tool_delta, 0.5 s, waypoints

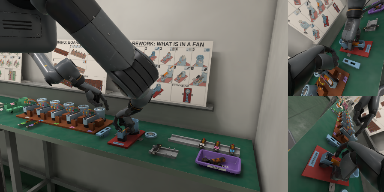R -77 377 877, 9 99 14, -79 -1 61, 16, tips 17 24 108, 26 68 109, 6 44 70, -13 40 64. L -229 289 922, 0 100 0, -85 0 -52, 0, tips 35 -77 94, 30 -110 121, 6 -40 65, -13 -38 59. Base. Camera 418, 1 23 97, 100 -2 0

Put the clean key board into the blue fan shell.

R496499478500500500499t500501500i500499500m500499503r500500503 L500500500t500500500i500500500m500500500r500500500 B500500500
